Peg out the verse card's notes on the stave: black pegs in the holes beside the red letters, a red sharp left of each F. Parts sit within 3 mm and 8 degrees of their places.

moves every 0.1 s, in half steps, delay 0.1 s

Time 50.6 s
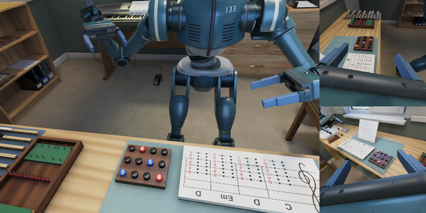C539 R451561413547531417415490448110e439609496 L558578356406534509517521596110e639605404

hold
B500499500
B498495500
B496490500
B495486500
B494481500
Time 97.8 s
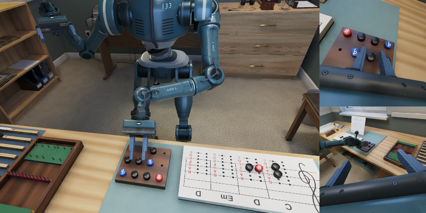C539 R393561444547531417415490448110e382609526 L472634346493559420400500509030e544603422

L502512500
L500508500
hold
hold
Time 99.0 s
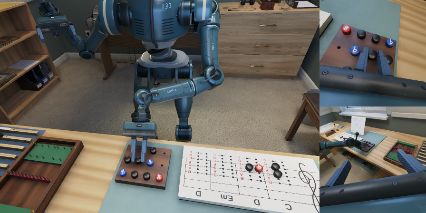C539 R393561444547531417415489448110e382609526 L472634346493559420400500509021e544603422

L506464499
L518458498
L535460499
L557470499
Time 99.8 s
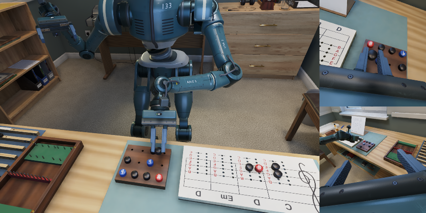C539 R393561444547531417415490448110e382609526 L495623346493559419400500509021e566600423

L600500498
L603500496
L603500496e579484537
L602500498e573482540
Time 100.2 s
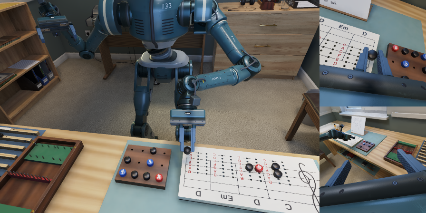C539 R393561444547531417415490448110e382609526 L518623345492559419400500509021e585597430

L604500498
L601500496
L601500496
L604500498
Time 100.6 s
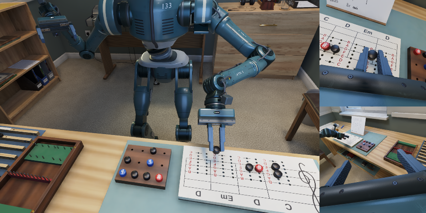C539 R393561444547531417415490448110e382609526 L541623344493559420400500509021e601590439

L600502498
L587512497
L571524498
L543528500
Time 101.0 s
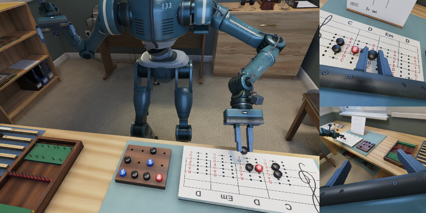C539 R393561444547531417415490448110e382609526 L560625344492559420400500509021e610583447

L516524501
L502514500
hold
hold
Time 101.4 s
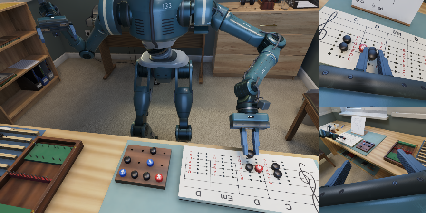C539 R393561444547531417415489448110e382609526 L562629344493559420400500509021e610583448

hold
L500508498
L500514498
L500520498
L500522500
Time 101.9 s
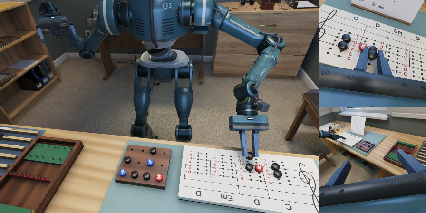C539 R393561444547531417415489448110e382609526 L562631343493559420400500509021e609585448

L500524500
L500524500
L500526502
L500536502
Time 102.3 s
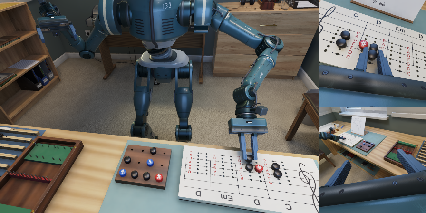C539 R393561444547531417415489448110e382609526 L562635344493558419400500509021e609587448

L500534500
L500534502
L500530502
L500526502
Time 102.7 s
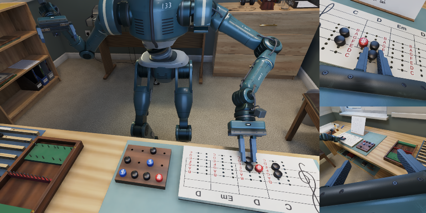C539 R393561444547530417415489448110e382609526 L562637344493557418400500509021e608588448

L500520502
L500514502
L500506500
L500500500
L500498500
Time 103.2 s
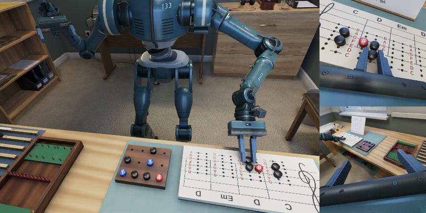C539 R393561444547531417415490448110e382609526 L562637344493558419400500509021e608587448

hold
hold
L500498500500500500510
L500498500500500500509
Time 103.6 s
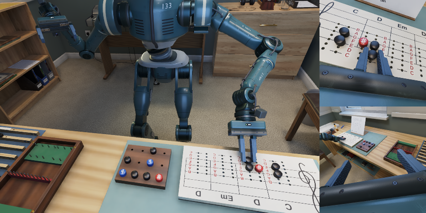C539 R393561444547531417415489448110e382609526 L562637344493559419400500509023e608587448

hold
hold
L500494500
L500484502
L496470501
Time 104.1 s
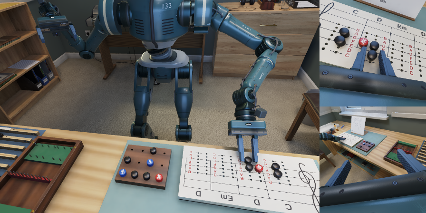C539 R393561444547531417415489448110e382609526 L562635344493559419400500509030e609586448

L486458501
L467456500
L445462503500498500500
L423474503
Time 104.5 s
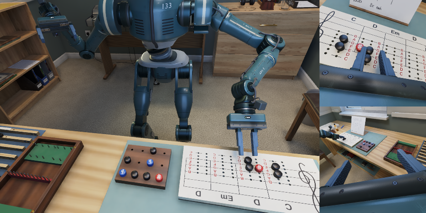C539 R393561444547531417415489448110e382609526 L557627344493559419400500509030e608585445

L409486504500498500500
L403496503500498500500
L399500504500498500500
L395500505500498500500
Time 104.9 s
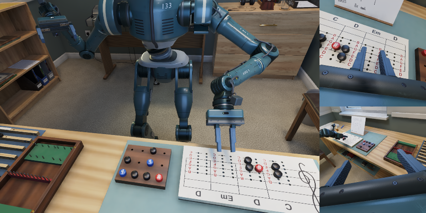C539 R393561444547531417415489448110e382609526 L537624345494559419400500507030e596593436

L395500505500496500500
L396500502
L395502505500498500500
L397500504500498500500
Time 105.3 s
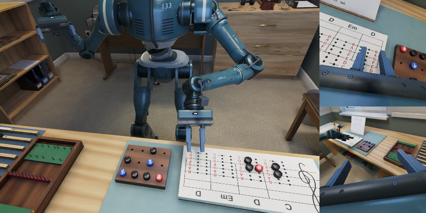C539 R393561444547531417415489448110e382609526 L513624346496559419400500505030e578599427

L395500505500498500500
L395500505500498500500
L395500507500498500500
L397498504500498500500
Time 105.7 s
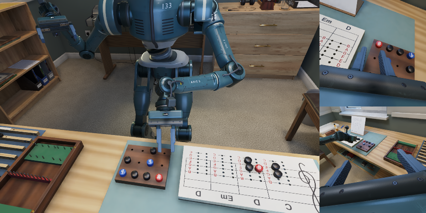C539 R393561444547531417415489448110e382609526 L490624347498559419400500503030e556601421

L397500504500498500500e397500494
L403508505498498500500
L417520504
L441526502500498500500
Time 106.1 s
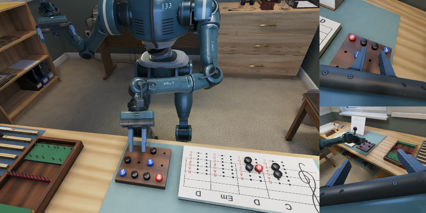C539 R393561444547531417415490448110e382609526 L468625348499558419400500501030e536601421

L472526502
L492520502
hold
L500502500
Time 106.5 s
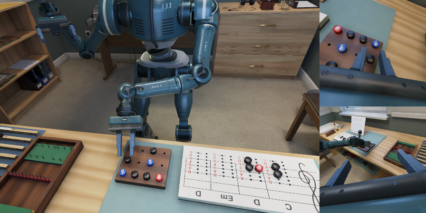C539 R393561444547531417415489448110e382609526 L462630348500559419400500500030e531601422

hold
hold
L500508500
L500514500500502500500
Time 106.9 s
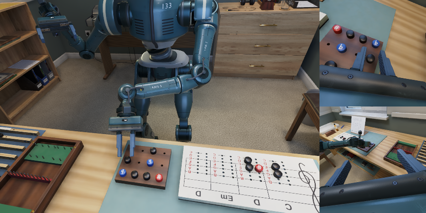C539 R393561444547531417415489448110e382609526 L462631348500559419400500500030e531601422

L500520500
L500520500
L500518500
L500514500
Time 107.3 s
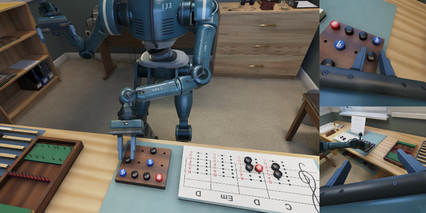C539 R393561444547531417415489448110e382609526 L462635348499559419400500501030e531602423

L500510500
hold
L500502500
L500500500500500500470
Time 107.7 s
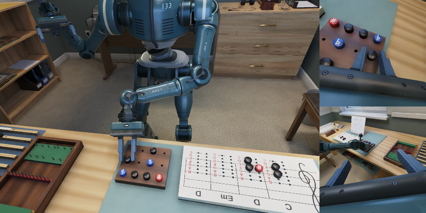C539 R393561444547531417415489448110e382609526 L462636348499559419400500501030e531603423

L500500500
hold
hold
L500498500
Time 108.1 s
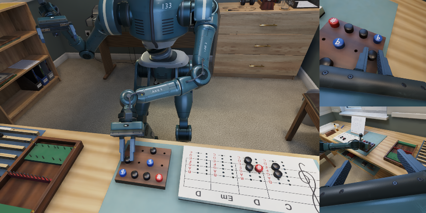C539 R393561444547531417415489448110e382609526 L462636348499559419400500501021e531603423

L500490500
L500480500
L502470500
L506462499
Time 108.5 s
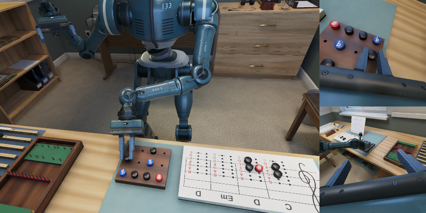C539 R393561444547531417415489448110e382609526 L462632348499559419400500501021e532602422

L520460498
L536462495
L559472490
L577482489
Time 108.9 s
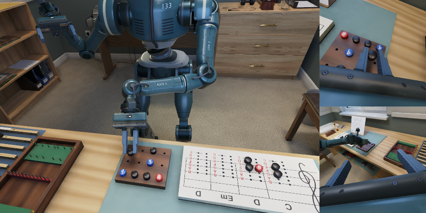C539 R393561444547531417415490448110e382609526 L470624347499559419400500501021e540600420

L591492488
L598498489
L601500486
L601500486
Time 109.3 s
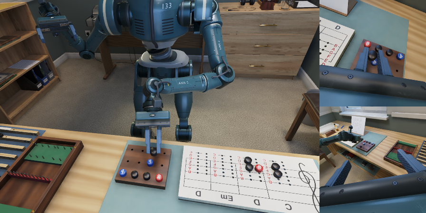C539 R393561444547531417415490448110e382609526 L492623344499559419400500501021e559601421

L599500486
L602502488500498500500
L601500486
L601500486
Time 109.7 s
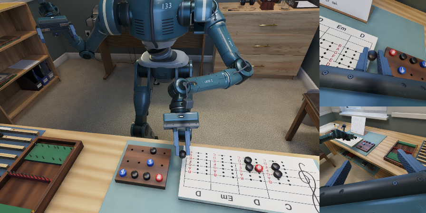C539 R393561444547531417415490448110e382609526 L514623341500559419400500501021e577599426

L601500486
L599502486
L586512489
L569524490
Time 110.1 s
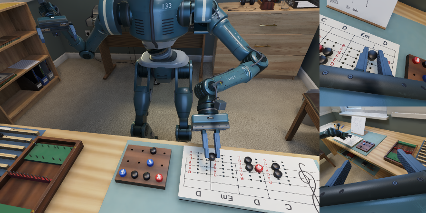C539 R393561444547531417415489448110e382609526 L535624338500559419400500501021e592594433

L542528494
L516524499
L504514499
hold
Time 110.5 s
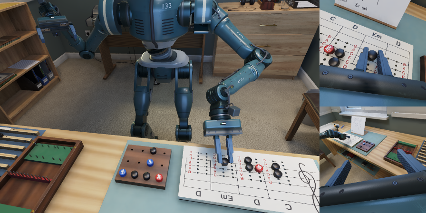C539 R393561444547531417415490448110e382609526 L541629337500558419400500500021e594594435

hold
hold
L500506500
L500512500
L500520500
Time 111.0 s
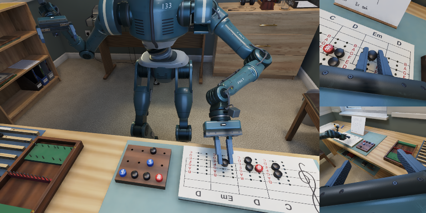C539 R393561444547531417415489448110e382609526 L541630337500559419400500500021e594595435

L500522500
L500522500
L500522500
L500528502
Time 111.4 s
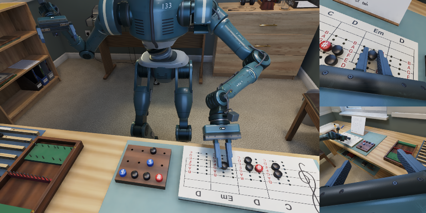C539 R393560444547531417415489448110e382609526 L541634337500558418400500500021e593596436

L500538502
L500532500
L502532502
L502528502
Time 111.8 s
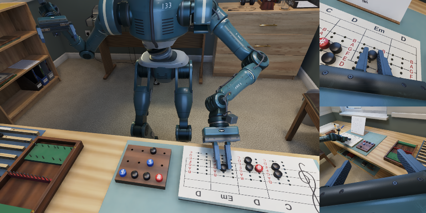C539 R393561444547531417415489448110e382609526 L541636338500557418400500501021e593598437

hold
L502522502
L502514502
L502506500
L502500500
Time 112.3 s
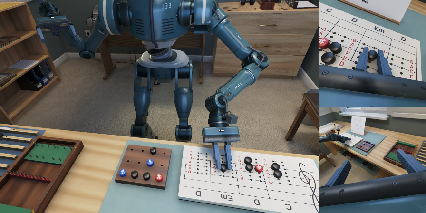C539 R393561444547531417415490448110e382609526 L541636338500557418400500501021e593597436

hold
hold
hold
hold
L502498500500500500510
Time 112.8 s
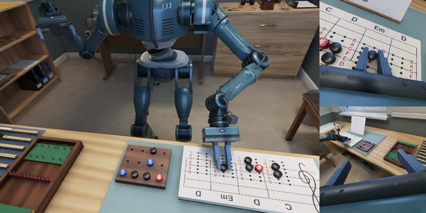C539 R393561444547531417415489448110e382609526 L541636337499558419400500501021e593597436

L502498500500500500509
L500500500
hold
L498496500
L498484500
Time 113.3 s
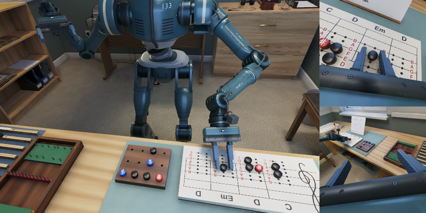C539 R393561444547531417415489448110e382609526 L541636337500558419400500501030e593597436

L496472501
L487462498
L469460498
L446466495500502500500
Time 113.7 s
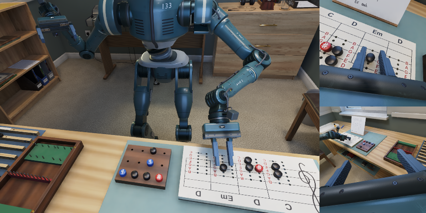C539 R393561444547531417415489448110e382609526 L539629337500558419400500501030e592595434

L425478493500504500500
L411490493500504500500
L407496492500504500500
L402500491500504500500
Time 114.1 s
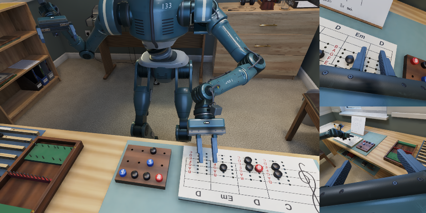C539 R393561444547531417415489448110e382609526 L522625336497558419400500503030e580597426

L402500491500504500500e421514473
L400500491500504500500
L403500493500504500500
L400500491500506500500
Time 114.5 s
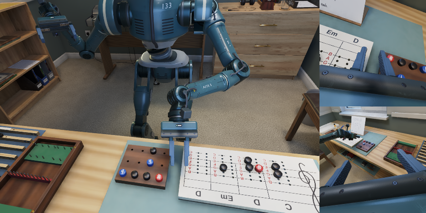C539 R393561444547531417415489448110e382609526 L500625334495559419400500506030e562599421

L411504491
L424514495500504500500
L446520496
L475522497
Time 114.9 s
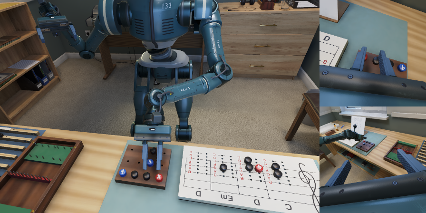C539 R393561444547531417415490448110e382609526 L481627332493559419400501509030e547598418

L494518499
hold
hold
L500500500
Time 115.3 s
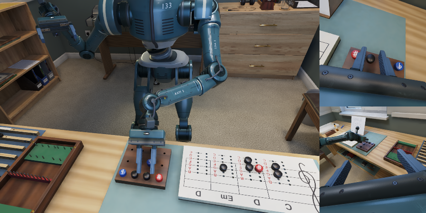C539 R393561444547531417415489448110e382609526 L479630332492559419400500509030e546599419

hold
L500506500
L498516502
L498522502
L500524500
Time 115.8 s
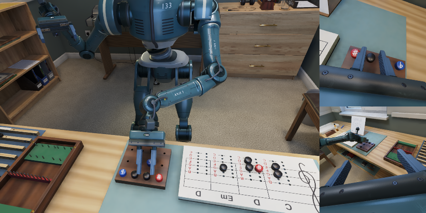C539 R393561444547531417415489448110e382609526 L479633332492559419400500510030e545600419

L502520500
L500512500
L500506500
hold
